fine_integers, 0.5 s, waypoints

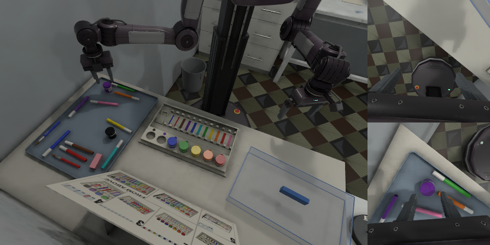R 131 -630 77, 0 0 -100, -13 99 0, 47. L 433 94 98, 0 0 -100, 0 -100 0, 110. Base. Camera 813 -396 670, -57 10 -82, 14 99 2
13148,-62989,7653,-2105,31298,32,4663,43273,9423,9845,-31401,-3,27,11000,0,0,0

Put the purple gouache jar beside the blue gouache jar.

12543,-63434,7220,-2043,31328,7,4663,43319,9516,9815,-31410,-2,23,11000,-9,12,3
